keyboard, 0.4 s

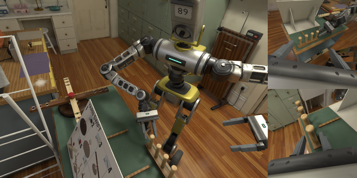R 115 682 476, 20 53 -82, -97 0 -23, 41. L 382 498 363, -86 49 15, 21 7 97, 110. Base. Camera 783, 3 63 78, 100 -5 0

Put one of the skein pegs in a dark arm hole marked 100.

R> d6 f15 s22
